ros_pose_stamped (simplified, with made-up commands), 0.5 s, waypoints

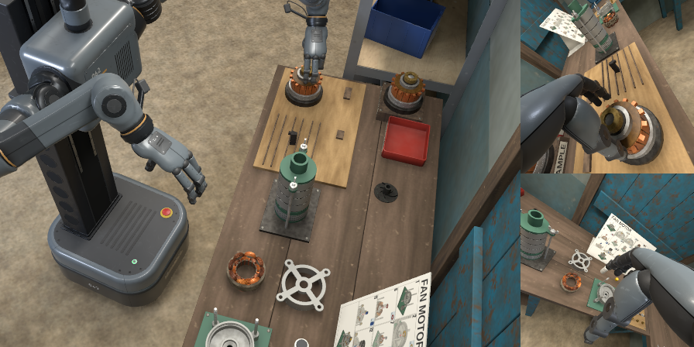R 478 -288 1185, 0 0 -100, 100 0 0, 96, tips 17 -13 122, 29 106 123, 6 107 125, -18 107 121. L 535 423 920, 1 0 -100, -44 90 0, 83, tips 16 3 124, 28 -97 124, 6 -97 125, -13 -40 67. Base. Camera 877 -877 2143, -20 56 -80, 91 41 5
right_pose: {position: {x: 0.4781, y: -0.2883, z: 1.1845}, orientation: {x: -0.707, y: -0.707, z: 0.000, w: 0.000}}
right_gripper: {position: 0.0960}
right_thumb: {thumb_x: 0.0168, thumb_y: -0.0127, thumb_z: 0.1219}
right_index: {index_x: 0.0291, index_y: 0.1060, index_z: 0.1235}
right_middle: {middle_x: 0.0056, middle_y: 0.1070, middle_z: 0.1246}
right_ring: {ring_x: -0.0180, ring_y: 0.1068, ring_z: 0.1211}
left_pose: {position: {x: 0.5353, y: 0.4226, z: 0.9202}, orientation: {x: -0.228, y: 0.974, z: -0.001, w: 0.006}}
left_gripper: {position: 0.0834}
left_thumb: {thumb_x: 0.0164, thumb_y: 0.0033, thumb_z: 0.1239}
left_index: {index_x: 0.0281, index_y: -0.0965, index_z: 0.1245}
left_middle: {middle_x: 0.0056, middle_y: -0.0966, middle_z: 0.1248}
left_ring: {ring_x: -0.0131, ring_y: -0.0404, ring_z: 0.0667}
base: {forward: 0.0000, left: 0.0000, turn_left: 0.000}

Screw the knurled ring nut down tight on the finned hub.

left_pose: {position: {x: 0.5288, y: 0.4216, z: 0.9577}, orientation: {x: -0.228, y: 0.974, z: -0.001, w: 0.006}}
left_gripper: {position: 0.0835}
left_thumb: {thumb_x: 0.0165, thumb_y: 0.0032, thumb_z: 0.1239}
left_index: {index_x: 0.0278, index_y: -0.0972, index_z: 0.1252}
left_middle: {middle_x: 0.0056, middle_y: -0.0969, middle_z: 0.1248}
left_ring: {ring_x: -0.0131, ring_y: -0.0404, ring_z: 0.0669}
